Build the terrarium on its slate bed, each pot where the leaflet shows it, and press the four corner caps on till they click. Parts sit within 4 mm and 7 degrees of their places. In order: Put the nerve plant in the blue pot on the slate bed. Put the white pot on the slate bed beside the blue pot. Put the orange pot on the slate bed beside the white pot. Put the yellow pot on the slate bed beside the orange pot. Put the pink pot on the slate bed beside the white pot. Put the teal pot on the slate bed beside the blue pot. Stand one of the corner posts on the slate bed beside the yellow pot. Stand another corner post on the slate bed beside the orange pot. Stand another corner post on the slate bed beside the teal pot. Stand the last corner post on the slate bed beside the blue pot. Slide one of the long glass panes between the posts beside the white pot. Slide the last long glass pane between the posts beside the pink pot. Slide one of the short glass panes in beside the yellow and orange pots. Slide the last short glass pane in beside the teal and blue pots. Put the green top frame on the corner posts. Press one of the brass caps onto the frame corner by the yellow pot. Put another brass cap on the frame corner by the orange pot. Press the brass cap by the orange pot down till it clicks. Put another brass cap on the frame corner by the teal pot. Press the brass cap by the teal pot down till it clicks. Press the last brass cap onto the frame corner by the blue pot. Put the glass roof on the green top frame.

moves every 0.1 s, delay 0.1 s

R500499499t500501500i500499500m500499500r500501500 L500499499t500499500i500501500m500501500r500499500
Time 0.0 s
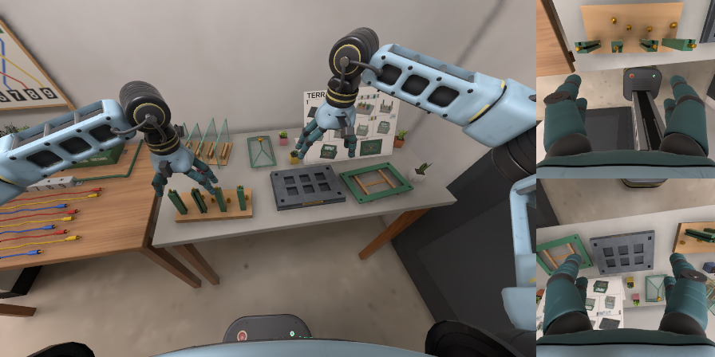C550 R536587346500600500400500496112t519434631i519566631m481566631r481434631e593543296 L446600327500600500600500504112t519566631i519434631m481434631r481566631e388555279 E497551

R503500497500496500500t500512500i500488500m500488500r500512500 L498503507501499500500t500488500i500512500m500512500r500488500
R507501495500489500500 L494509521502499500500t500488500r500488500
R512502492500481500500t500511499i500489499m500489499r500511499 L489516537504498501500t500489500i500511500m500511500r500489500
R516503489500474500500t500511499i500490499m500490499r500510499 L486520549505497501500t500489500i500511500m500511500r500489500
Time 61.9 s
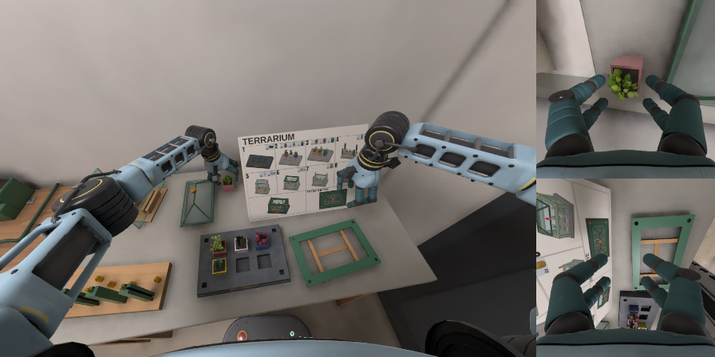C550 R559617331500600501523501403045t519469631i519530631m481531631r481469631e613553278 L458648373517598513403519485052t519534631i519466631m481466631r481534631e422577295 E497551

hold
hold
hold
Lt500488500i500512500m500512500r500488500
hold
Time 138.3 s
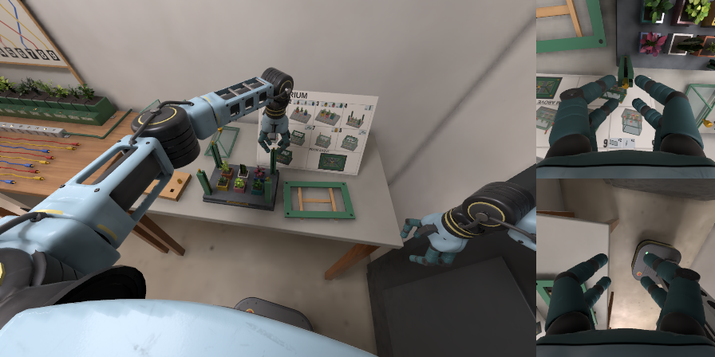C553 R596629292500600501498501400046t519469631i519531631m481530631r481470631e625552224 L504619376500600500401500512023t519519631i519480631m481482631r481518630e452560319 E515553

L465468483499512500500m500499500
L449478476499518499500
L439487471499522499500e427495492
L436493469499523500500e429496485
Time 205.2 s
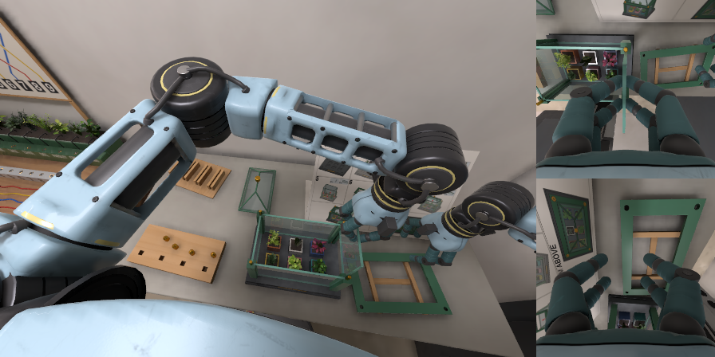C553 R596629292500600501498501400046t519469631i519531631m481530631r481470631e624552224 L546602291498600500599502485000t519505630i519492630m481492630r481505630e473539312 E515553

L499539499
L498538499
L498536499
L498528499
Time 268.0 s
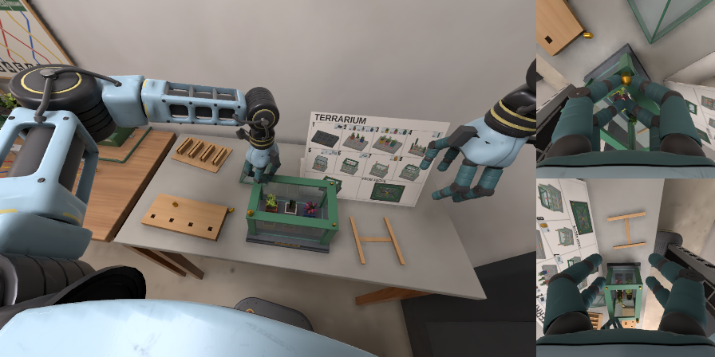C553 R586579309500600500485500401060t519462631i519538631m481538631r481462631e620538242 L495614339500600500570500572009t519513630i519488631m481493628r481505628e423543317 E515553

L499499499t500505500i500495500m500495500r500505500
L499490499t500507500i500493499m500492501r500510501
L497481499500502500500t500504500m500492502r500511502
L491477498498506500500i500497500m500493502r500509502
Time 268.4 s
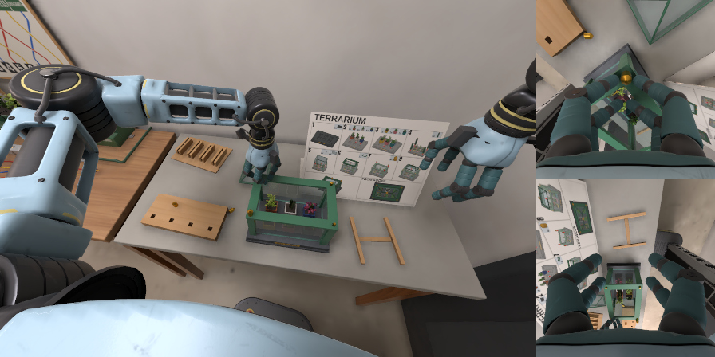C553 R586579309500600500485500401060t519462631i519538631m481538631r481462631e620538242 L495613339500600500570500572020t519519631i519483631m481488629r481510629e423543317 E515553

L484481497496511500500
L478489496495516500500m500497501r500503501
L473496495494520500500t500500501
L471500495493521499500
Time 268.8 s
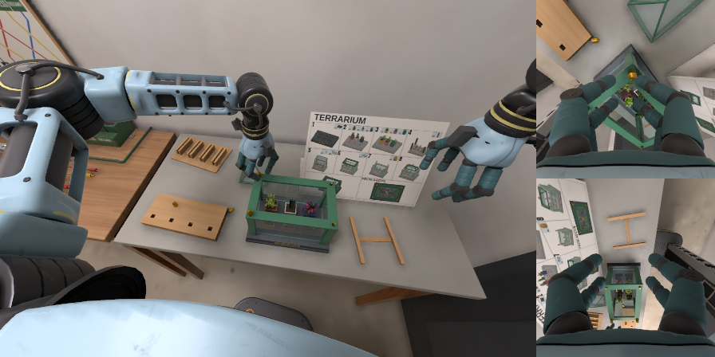C553 R586579309500600500485500401060t519462631i519538631m481538631r481462631e620538242 L490607338500600497577502564025t519520630i519480631m481482631r481519631e418541315 E515553

L471502495493522499500m500499500r500501500
L471503496493522499500
L472504495493522499500
L473504495493521499500
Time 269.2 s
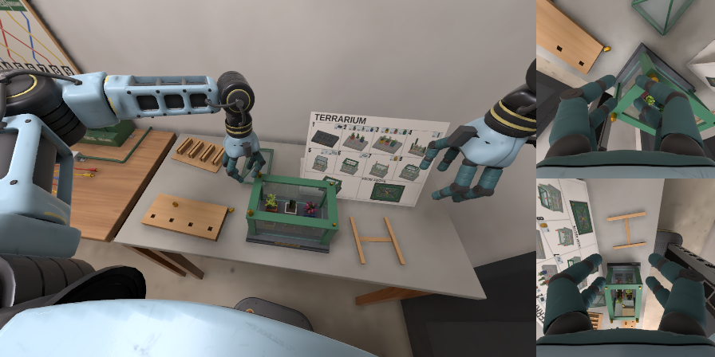C553 R586579309500600500485500401060t519462631i519538631m481538631r481462631e620538242 L481607337499599489591505541025t519520631i519480631m481480631r481520631e411543312 E515553

L475505496492521499500
L477506496492521500500
L478508497491521500500
L480509497491520500500
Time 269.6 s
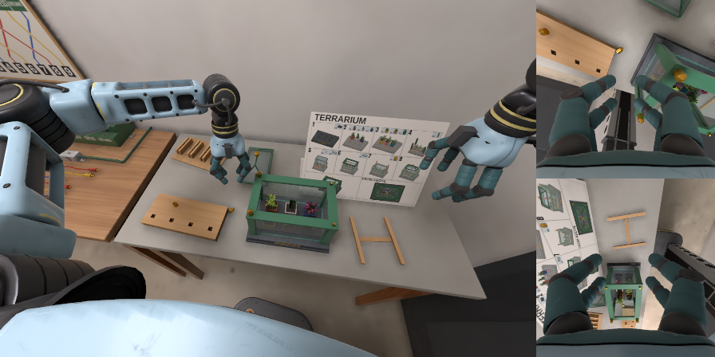C553 R586579309500600500485500401060t519462631i519538631m481538631r481462631e620538242 L472609335497598480599506515025t519520631i519480631m481480631r481520631e406545310 E515553

L481510497491520500500e503503502
L484512497490520500500
L486514498490519501500
L489516499489519502500
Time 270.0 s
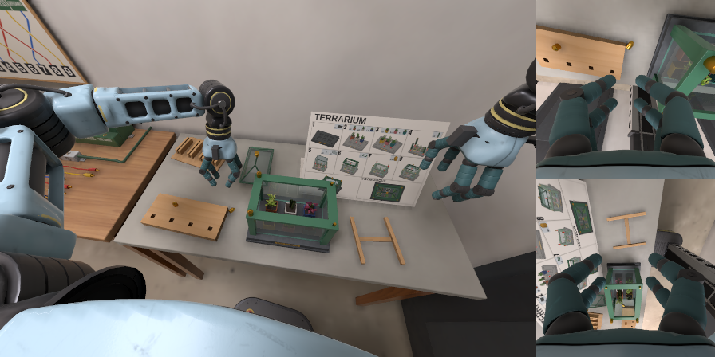C553 R586579309500600500485500401060t519462631i519538631m481538631r481462631e620538242 L466612334492596472600506493025t519520631i519480631m481480631r481520631e406547310 E515553

L492518499489518503500
L496520499488517504500
L498522500488517504500
L500525500487516505500
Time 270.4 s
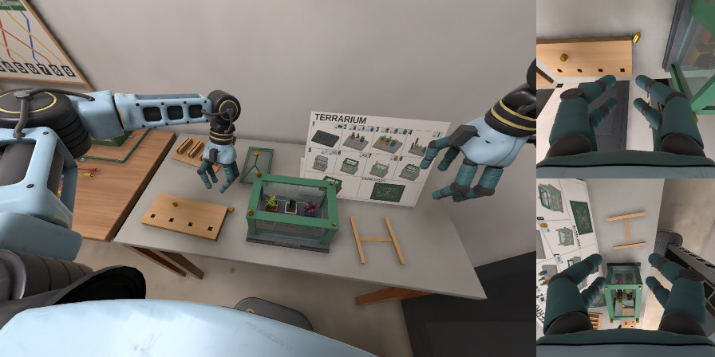C553 R586579309500600500485500401060t519462631i519538631m481538631r481462631e620538242 L462618334481590461594506467025t519520631i519480631m481480631r481520631e411550313 E515553

L501527500486515505500
L502529499486514504500
L503531498487513504500
L504532497489510503500
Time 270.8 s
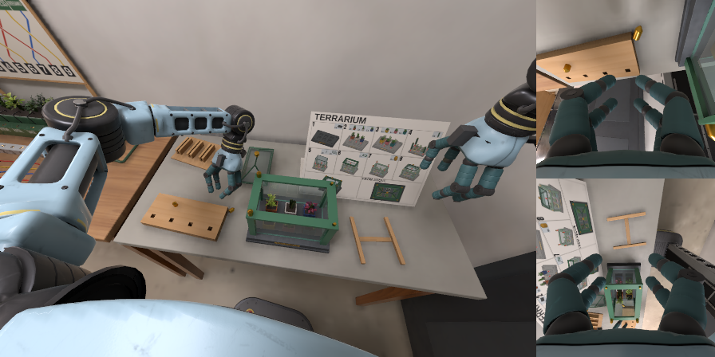C553 R586579309500600500485500401060t519462631i519538631m481538631r481462631e620538242 L462628334467580450586504450025t519520631i519480631m481480631r481520631e423556317 E515553

L505532496491508503500
L505529496494505502500
L504525496496503502500
L503517497
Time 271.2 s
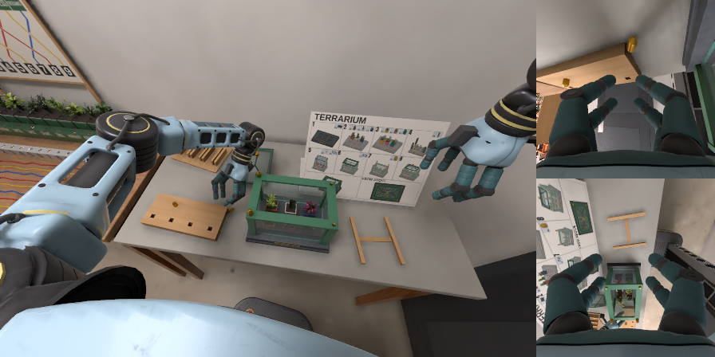C553 R586579309500600500485500401060t519462631i519538631m481538631r481462631e620538242 L463639333459572444580500440025t519520631i519480631m481480631r481520631e434564319 E515553

hold
L500503499
L499501499500500500500
hold
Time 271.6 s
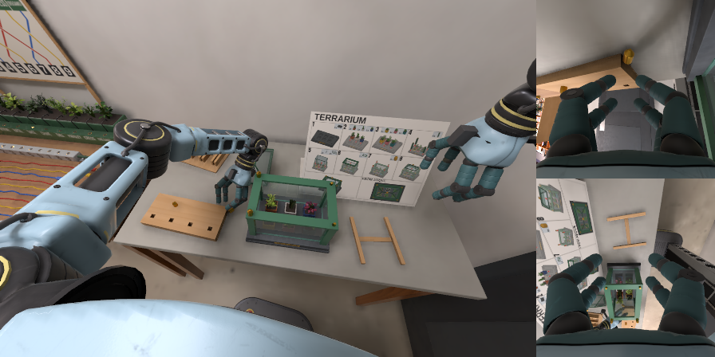C553 R586579309500600500485500401060t519462631i519538631m481538631r481462631e620538242 L464643333457571444580500440025t519520631i519480631m481480631r481520631e437567318 E515553

L499500498
hold
hold
hold
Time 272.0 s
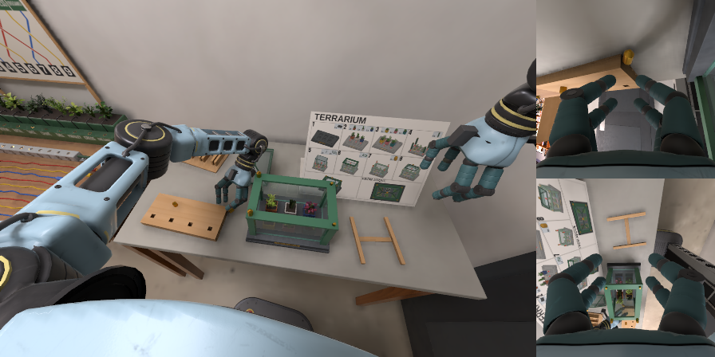C553 R586579309500600500485500401060t519462631i519538631m481538631r481462631e620538242 L464643333457570443580500440025t519520631i519480631m481480631r481520631e437568318 E515553

L500506499501501500500
L501513498501503500500
L502520497
L502521497
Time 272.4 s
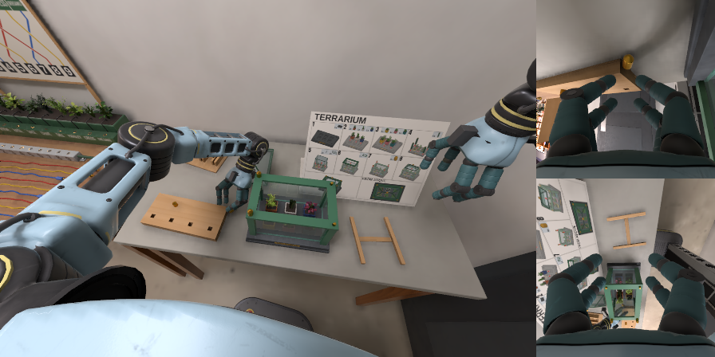C553 R586579309500600500485500401060t519462631i519538631m481538631r481462631e620538242 L464646332456571444579500438025t519520631i519480631m481480631r481520631e438569318 E515553

L501517498
L500512498
L499506499
L499503499
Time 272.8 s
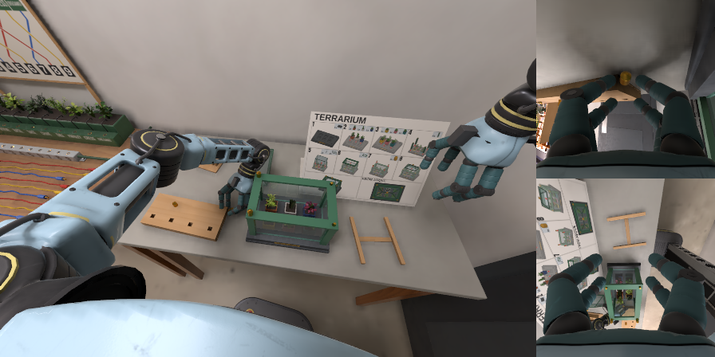C553 R586579309500600500485500401060t519462631i519538631m481538631r481462631e620538242 L465652332456571445578500438025t519520631i519480631m481480631r481520631e442572317 E515553

L499501499
hold
L499501499
hold
hold
Lt500500499
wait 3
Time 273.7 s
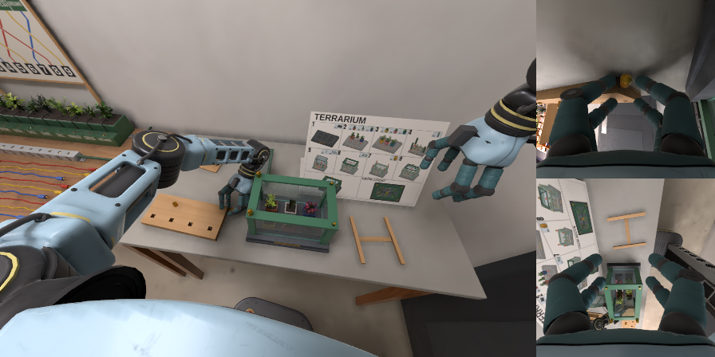C553 R586579309500600500485500401060t519462631i519538631m481538631r481462631e620538242 L465653332456571445578501438024t518520630i519480631m481480631r481520631e442573317 E515553

Lt500496501i500505500m500504500r500495500
Lt500497501
Lt500496500i500505500m500504500r500495500
Lt500495500i500506500m500504500r500496500
Lt500494498i500510497m500508498r500492498
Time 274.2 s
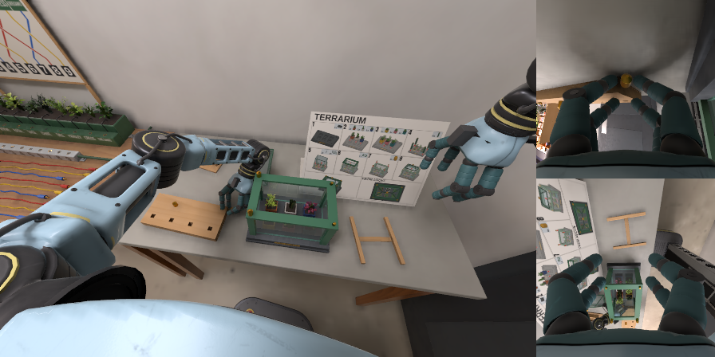C553 R586579309500600500485500401060t519462631i519538631m481538631r481462631e620538242 L465652332456571445578501438018t518516631i519482632m481484631r481515631e442573317 E515553

Lt500483492i500527487m500524488r500476488
Lt500476487i500538476m500535478r500465477
Lt500482492i500528485m500521488r500479487
Lt500490496i500518492m500511495r500489495
Lt500491497i500517493m500509496r500491496
